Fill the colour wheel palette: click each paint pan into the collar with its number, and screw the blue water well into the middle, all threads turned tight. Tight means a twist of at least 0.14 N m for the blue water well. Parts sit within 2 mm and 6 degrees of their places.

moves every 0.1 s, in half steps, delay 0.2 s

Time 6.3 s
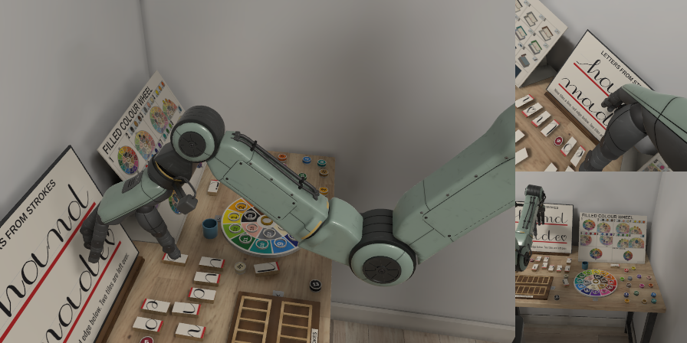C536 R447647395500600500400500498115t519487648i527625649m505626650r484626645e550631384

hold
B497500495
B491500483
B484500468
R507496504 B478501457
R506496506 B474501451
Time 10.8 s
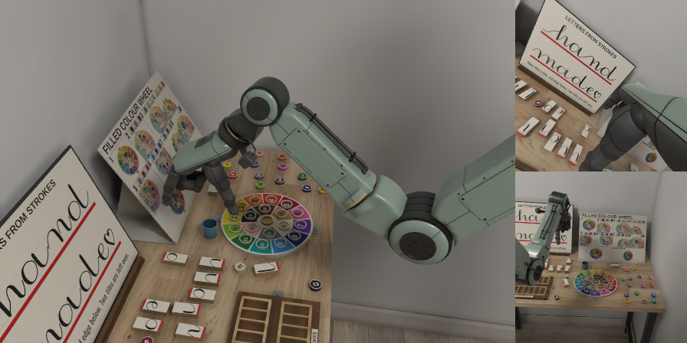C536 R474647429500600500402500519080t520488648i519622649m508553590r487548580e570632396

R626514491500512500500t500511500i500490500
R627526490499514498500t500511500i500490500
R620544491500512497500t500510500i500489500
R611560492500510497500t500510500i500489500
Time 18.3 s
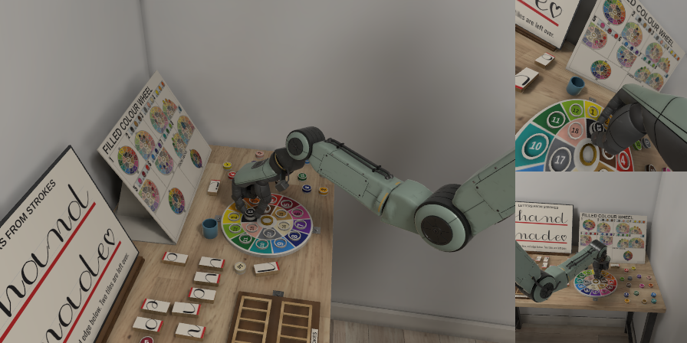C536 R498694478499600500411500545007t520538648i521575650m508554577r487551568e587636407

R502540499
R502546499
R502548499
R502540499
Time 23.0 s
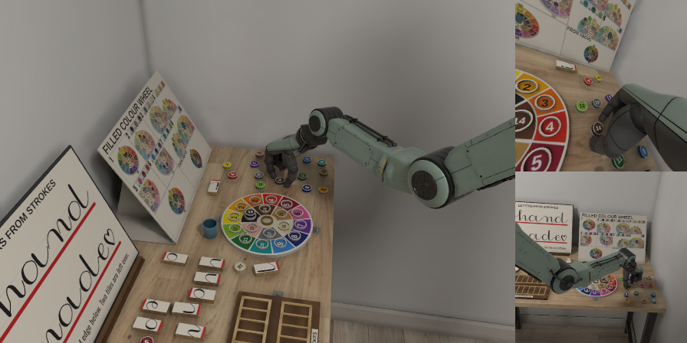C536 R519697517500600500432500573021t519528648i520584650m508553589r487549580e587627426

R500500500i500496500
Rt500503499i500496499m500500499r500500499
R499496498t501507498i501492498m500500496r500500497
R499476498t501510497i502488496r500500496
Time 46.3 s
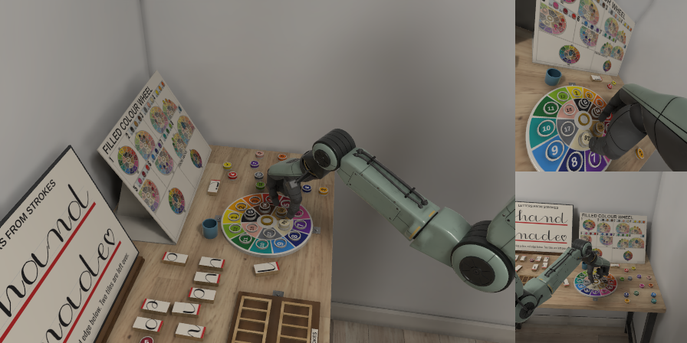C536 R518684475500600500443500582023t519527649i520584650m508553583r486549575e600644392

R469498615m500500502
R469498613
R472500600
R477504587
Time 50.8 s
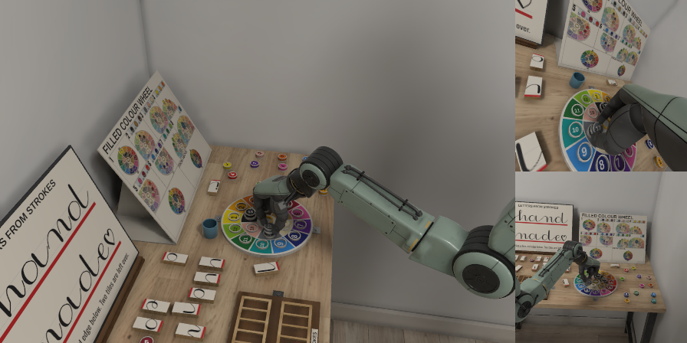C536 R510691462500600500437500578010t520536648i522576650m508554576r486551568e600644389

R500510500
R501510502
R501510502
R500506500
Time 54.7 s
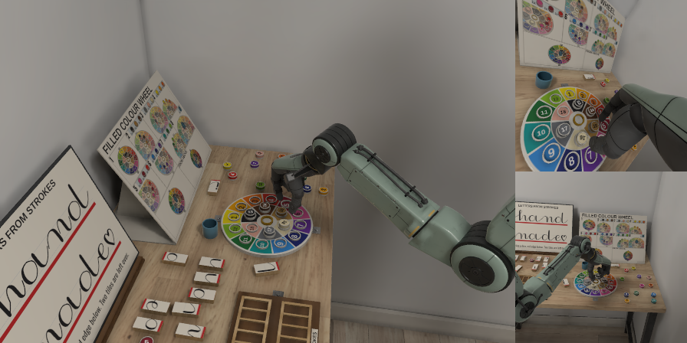C536 R524681477499600500460500592021t520528648i520584650m508552587r486549578e600643393

R568502579500552497500r500500501
R568506579502550499500
R568516574502546499500
R553540558502530499500
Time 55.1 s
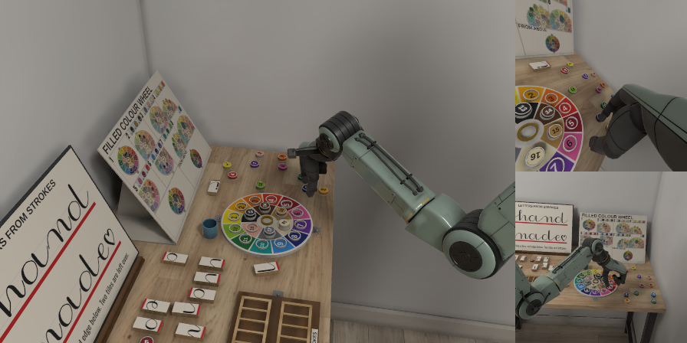C536 R539682495499600499498501600021t520528648i520584650m508552589r486549580e598641400

R533564538
R516564518
R504548505
R499528498
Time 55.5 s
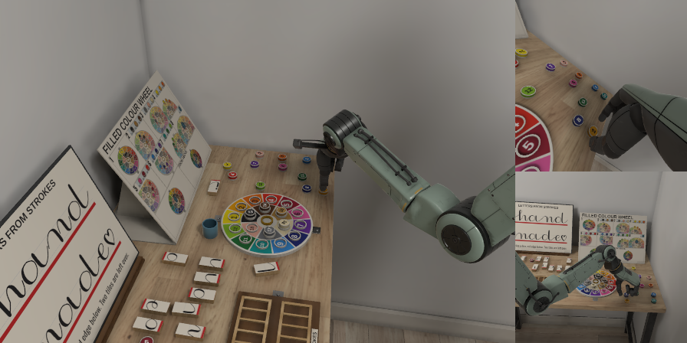C536 R548690505499600499516501599021t520528648i520584650m508552589r486549580e597640405

R499512498
hold
hold
hold
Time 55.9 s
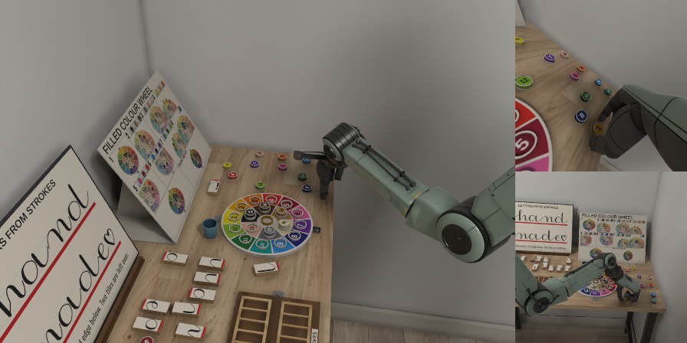C536 R549696506499600500515500599021t520528648i520584650m508552589r486549580e598640404

R502500499t499503500i500495499
R503498500t500506500i501491499
Rt500509500i501489500
R500500500t500510500i500496500
Rt500499500i500501500
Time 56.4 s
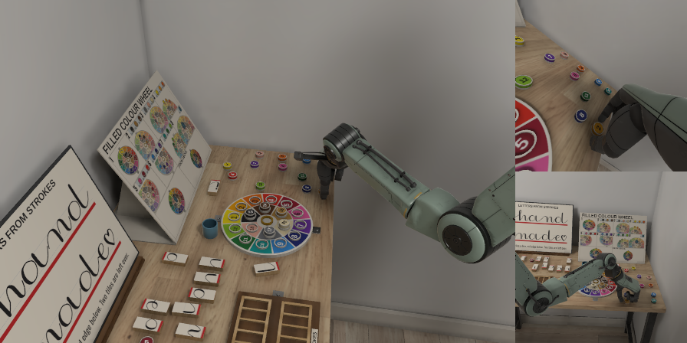C536 R549696506499600500515500599014t520532648i521578650m508552589r486549580e598640404

R500498500t500502499i500496499r500500499
R498478501499498498500t501506498i502489497m500500496r500500496
R492454499500496500500t501511497i502487496
R467436489500492500500m500500496r500500496
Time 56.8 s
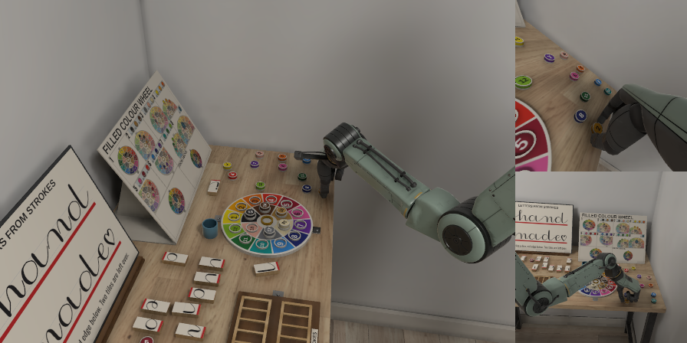C536 R549696506500600500515500599011t519534649i521576650m508552589r486549579e598640405

R439436478500490500500t501513497i501489497m500500496r500500497
R410456470500490500500m500500496r500500497
R389484465499490498500m500500496r500501497
R381498461499488498500m500500496r500501497
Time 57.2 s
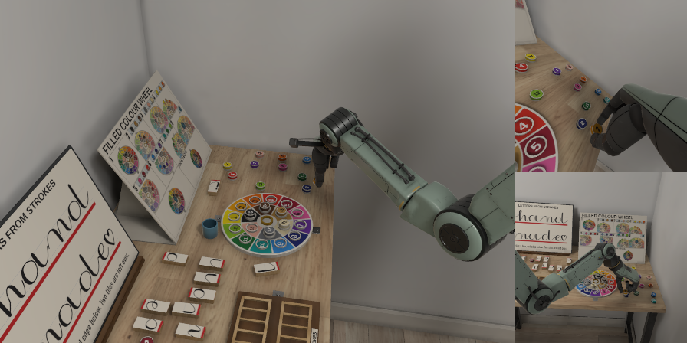C536 R540683503499600501509499600010t519534648i521574649m508553583r486549574e593638405

R381500461500488500500
R381500461498490501500m500500497r500501497
R384500461500490503500m500501497r500501497
R395510466501490502500
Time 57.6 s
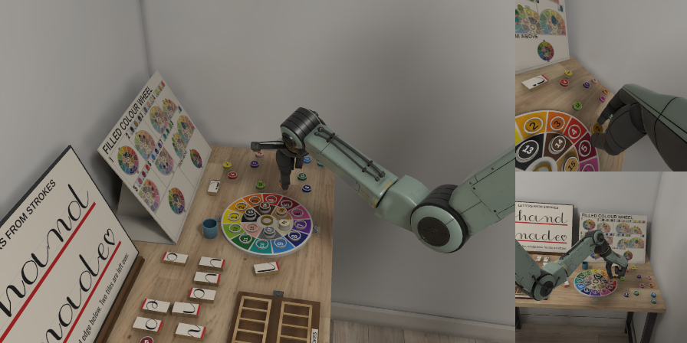C536 R517682495501600500502500600010t519535648i521575650m508553579r486550571e583635407

R413522470500492500500m500501498r500501498
R450532483
R484538495
R500528500500500503500
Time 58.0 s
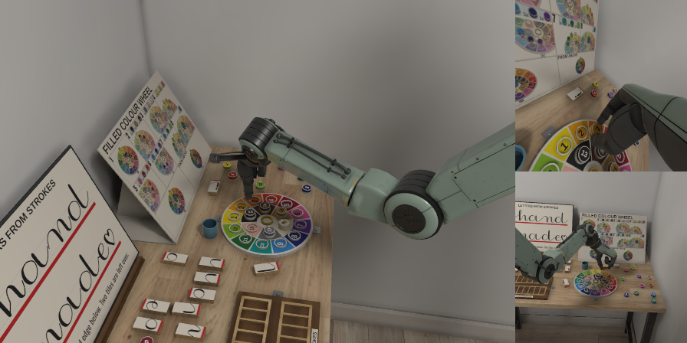C536 R493685487501600500495500600010t519535648i521575650m508554576r486551568e569627408

R501512502
hold
R500502500
hold
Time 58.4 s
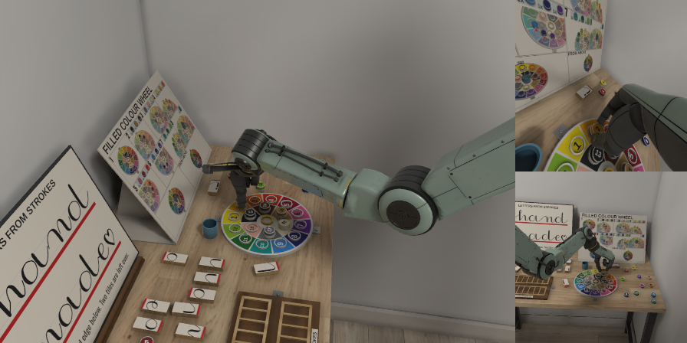C536 R492690487500600500495500600010t519535648i521575650m508554576r486551567e568627408

hold
hold
R503504500
R504510502
R502510503
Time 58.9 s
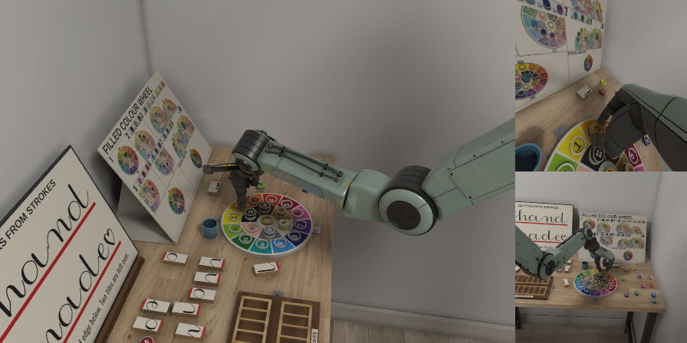C536 R492691487500600500495500600010t519535648i521575650m508554576r486551567e569627408

R501508502
R501506502
R500506500
R500502500
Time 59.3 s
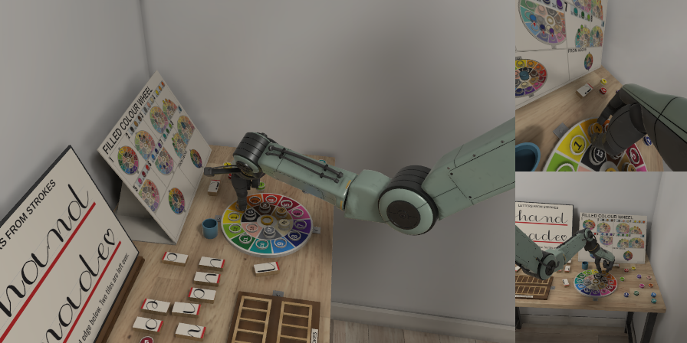C536 R492693487500600500495500600010t519535648i521575650m508554576r486551567e569627408

hold
hold
hold
R500506500t503517495i503484495m500500501r500500501
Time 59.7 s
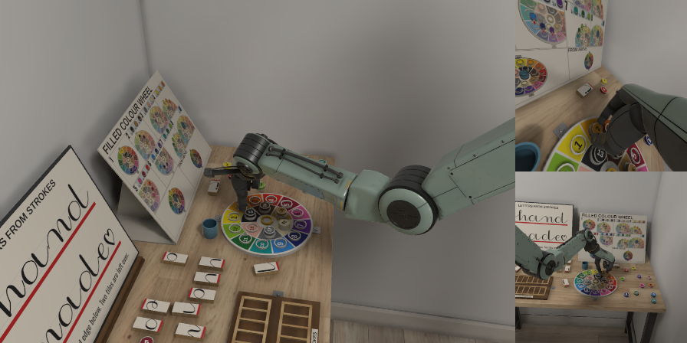C536 R492693487500600500495500600010t519535648i521575650m508554576r486551567e569627409

R500508500t504531489i505471488m500500502r500500502
R502512499t507545479i509458478r500500501
R500514500i509457477m500500501
R500520500t507545479m500500499r500500499
R500526500i509457477
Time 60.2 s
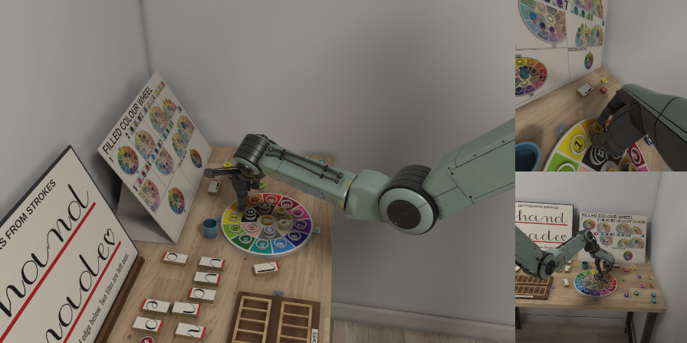C536 R492693487500600500495500600009t519536648i521574649m508554577r486551569e569626409

R501532502t506544479
R501538502
R501544502
R501548502
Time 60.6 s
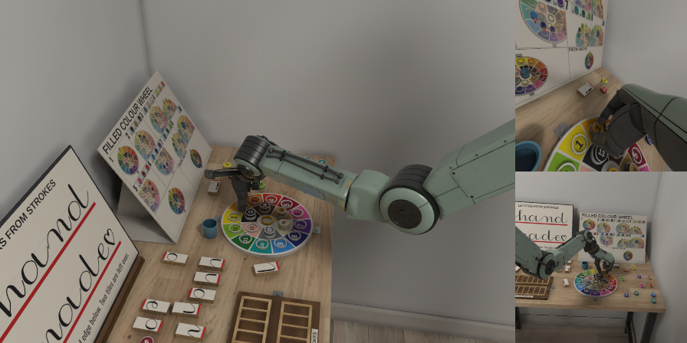C536 R492694487499600501495499600008t519537648i521574649m508554576r486551568e568626409

R502536499
R502522499
R502508499
R502494499
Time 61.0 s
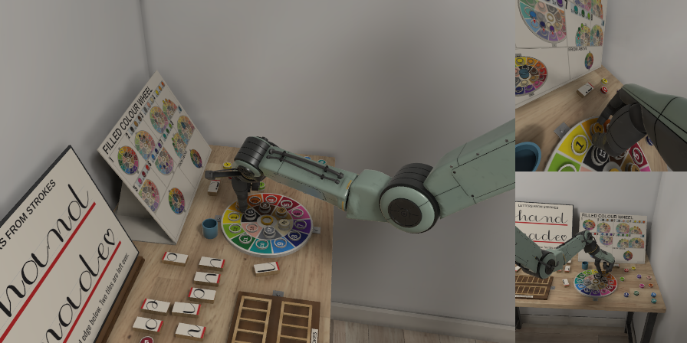C536 R492694488499600501495499600009t517536648i521573649m508554576r486551568e568626409

R502492499
hold
hold
R502496499t505535486i506467485
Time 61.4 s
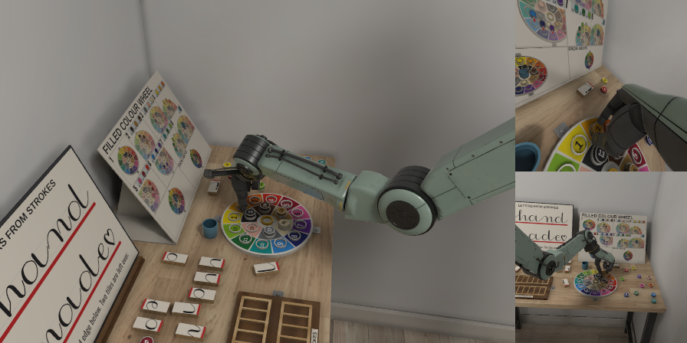C536 R492694488500600500495500600009t518535648i521573649m508554576r486551568e569627408

R500498500t502512497i502488496
Rt500499500i499500500
hold
Ri500501500
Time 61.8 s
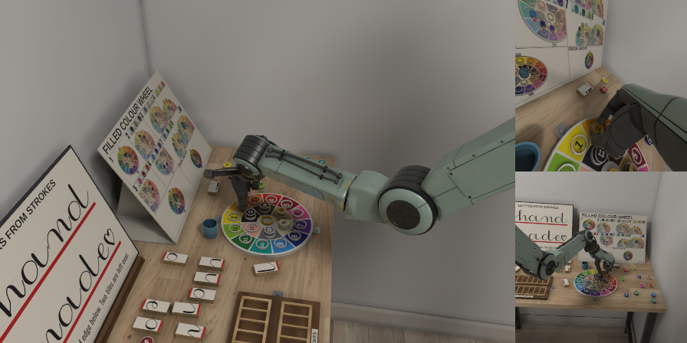C536 R492694488500600500495500600010t518535648i522573649m508554576r486551568e569627408

R502494499t500500499
R502472499t500497500i500502500
R498450494500498500500t500492500i499507500m500499503r500499503
R486440468500490500500t501494500i499508500m500497505r500498507
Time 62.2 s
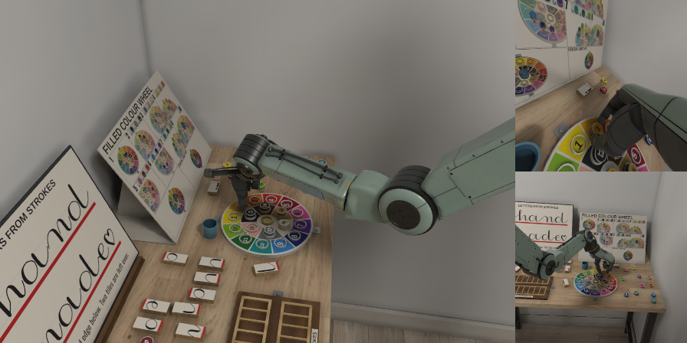C536 R492693487500600500495500600012t519533648i521576650m508554576r486551568e569627408

R474446435500478500500t501497500m500498509r500497508
R461462407499466498500t501501500m500499508r500498507
R452478391499458498500m500501507r500499505
R449486384500456500500
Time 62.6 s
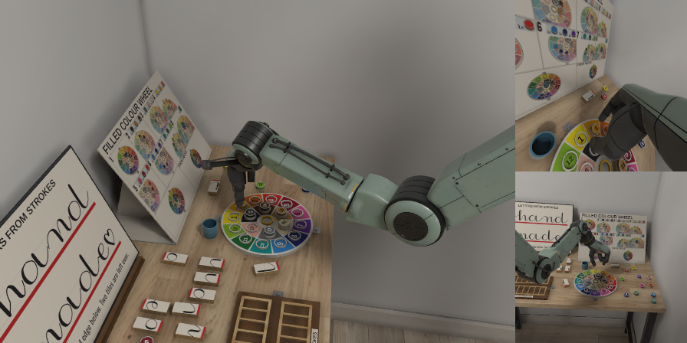C536 R488680478500600500483500599021t519527648i520583649m508551583r486549575e571629404

R450490383500456500500
R449492381498456501500m499501502r500500501
R447494382497456500500
R449500384497456500500
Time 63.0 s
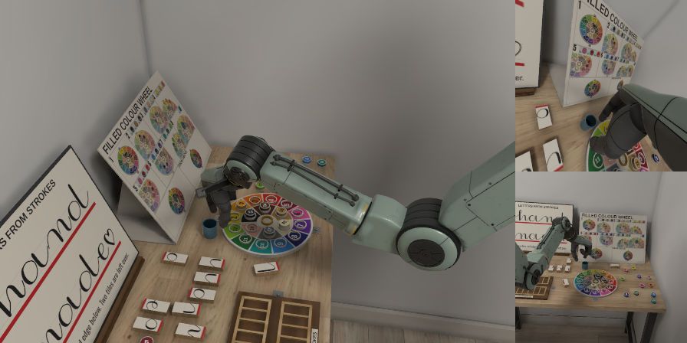C536 R478677453500600501452499588020t519528648i520584649m508552588r486548579e574634394

R447502382498456501500
R447504382498456501500
R447506382498454501500
R449510384498454501500
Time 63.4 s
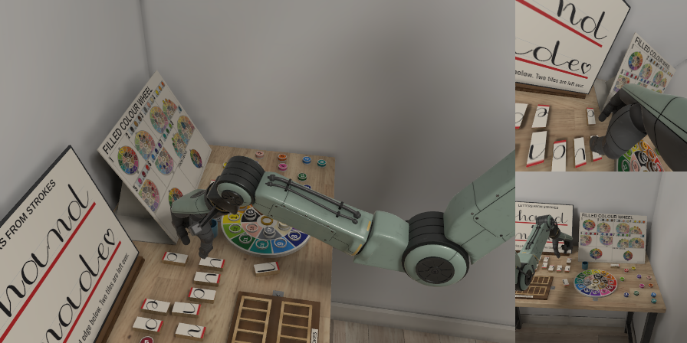C536 R465677423500600501423500564021t519529648i520584649m508553590r486548580e573635386

R449512384498454501500
R449514384498454501500
R452522389497458500500
R462548416498470501500
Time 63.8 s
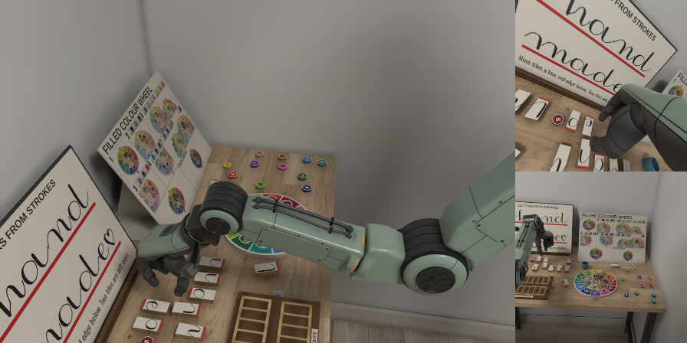C536 R454680398500600501406500533021t519529648i520584649m508553590r486548580e568633380

R477574449498484501500
R491572477
R498552494
R500532500
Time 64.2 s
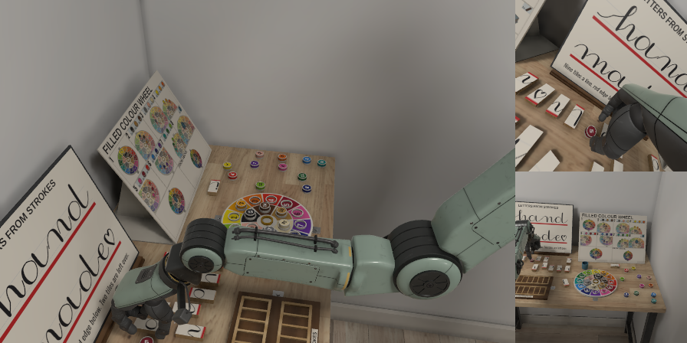C536 R448691385501600501402501519021t519529648i520584649m508553590r486548580e565631378

R501514502
hold
hold
hold
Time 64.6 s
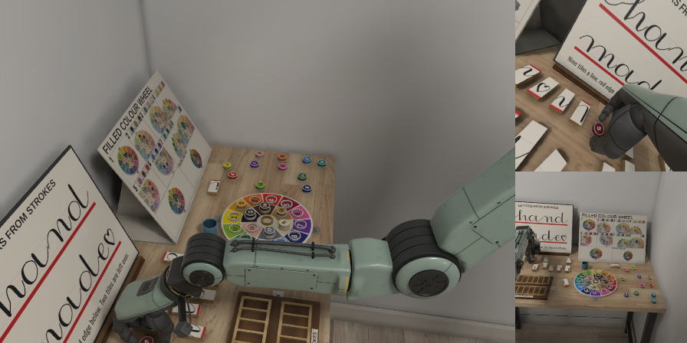C536 R448696385500600500402500519021t519529648i520584649m508553590r486548580e564631377

R500500503t500502501i499499501
R498500504t500505501i500495501
Rt500509500i500492500
Ri501492500
Ri500494500
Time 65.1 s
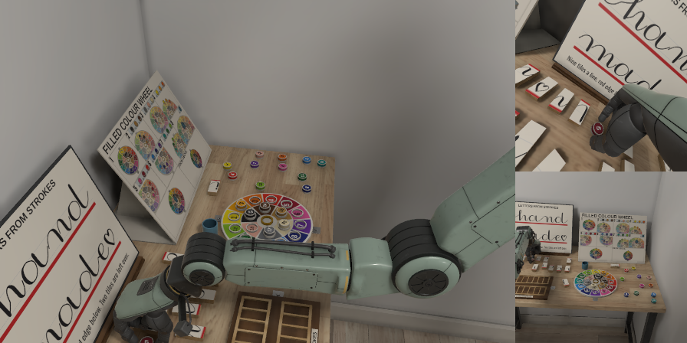C536 R448696385500600500402500519017t519532649i520582651m508553590r486548580e564631378

R500496500t500500499i500498499
R501476502t501505499i501493498m500500498r500500498
R504454505500502500500t502511497i502489496m500499496r500500496
R515432521500506500500t502513497i502489497
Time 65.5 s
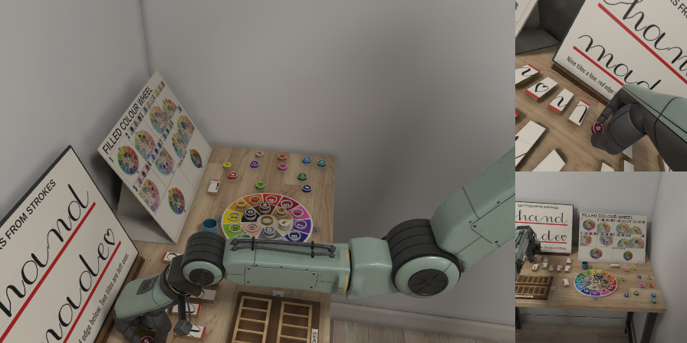C536 R448694385500600500402500519011t519535648i521576650m508553590r486548579e564631378

R532424543500508500500t501513497i501489497m500500496r500500496
R551444572500508500500m500500496r500500497
R566470593499508498500r500500497
R572484604500508497500t502512497m500500496r500501497
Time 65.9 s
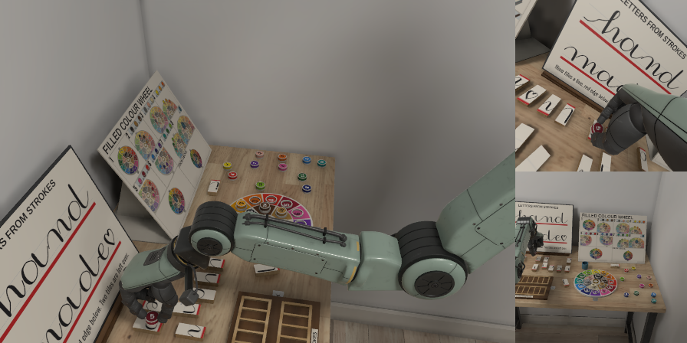C536 R453681392499600500403499524009t519536648i521576650m508553585r486548575e568633379

R573486605500508497500
R576488606499510498500m500500496r500501497
R576490606500512500500
R575494604502512499500m500500497r500501497
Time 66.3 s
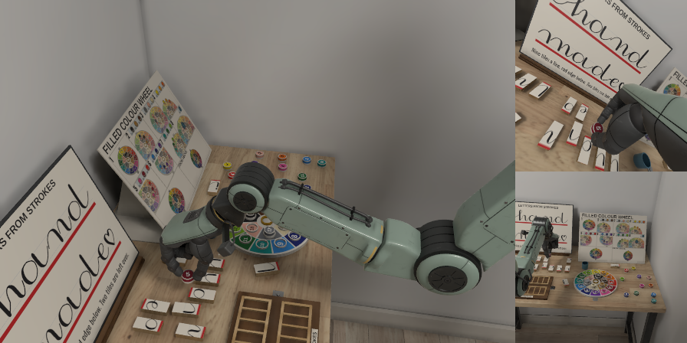C536 R471677417499600499405500531009t519536648i521576650m508553580r486549571e581639386

R573498605500512497500
R573502605500512497500m500501498r500502498
R572502604502512499500
R573504602502512499500
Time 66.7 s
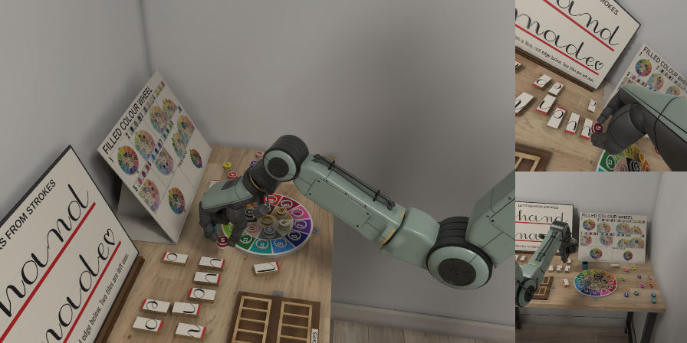C536 R485676438499600499408500539009t519536648i521576650m508553577r486550568e587640390

R573508602502512499500
R573512602502512499500
R573514602502512499500
R572516601502514499500
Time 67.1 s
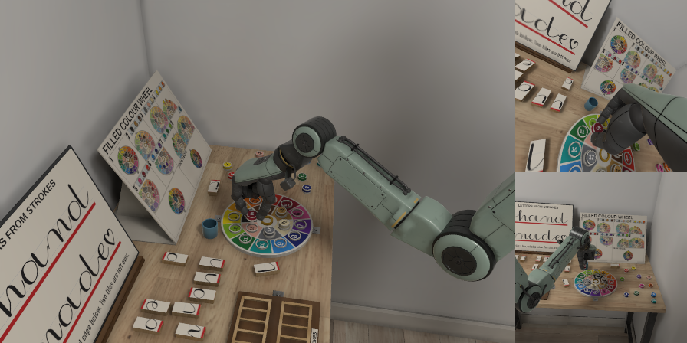C536 R501677460499600500412500547009t519536648i521576650m508554576r486552567e593641395

R571518599502514499500
R563526588500510500500
R552534573500508500500
R528542541
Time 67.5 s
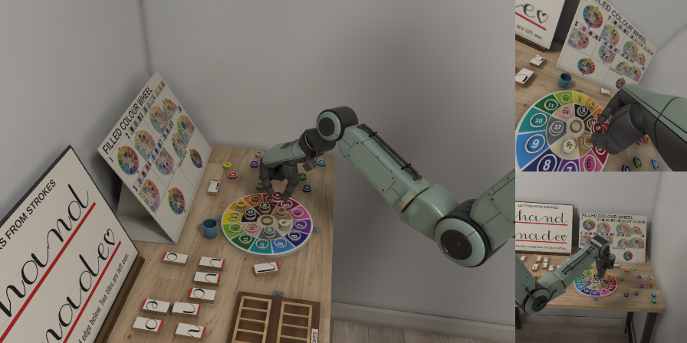C536 R517681483500600500416500555009t519536648i521576650m508554576r486552567e596640402

R508540514
R500526500
R500512497
R499504498
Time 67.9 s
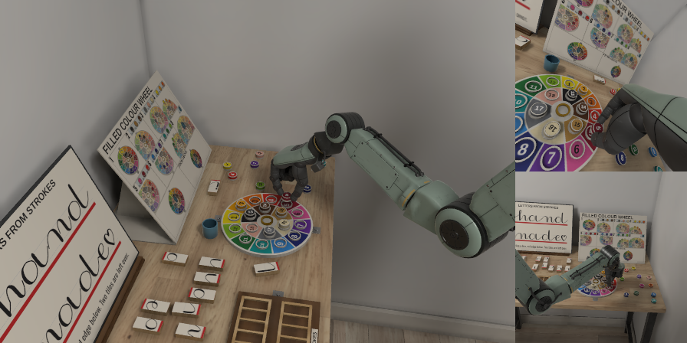C536 R522690490500600499418500557009t519536648i521576650m508554576r486552567e597639406

R499502498
hold
hold
R500500500
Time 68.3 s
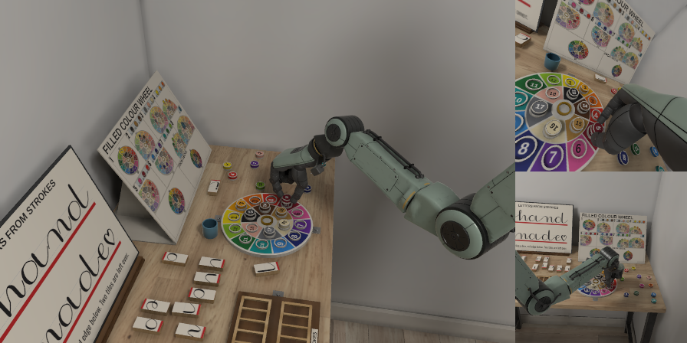C536 R522691490500600500418500557009t519536648i521576650m508554576r486552567e597639406

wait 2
R500504500
R500508500
R502510499
R500508500
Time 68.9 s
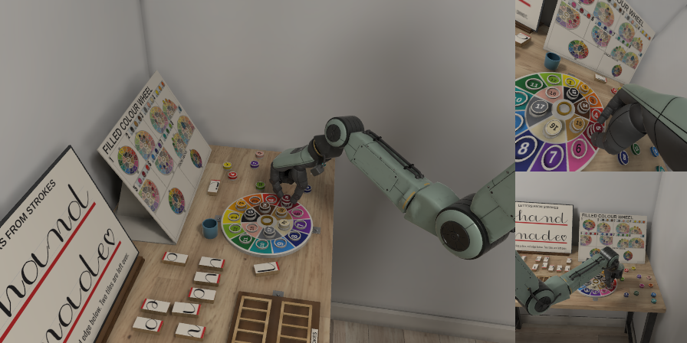C536 R522691490500600500418500557009t519536648i521576650m508554576r486552567e598639406

R500506500
R500504500
hold
hold
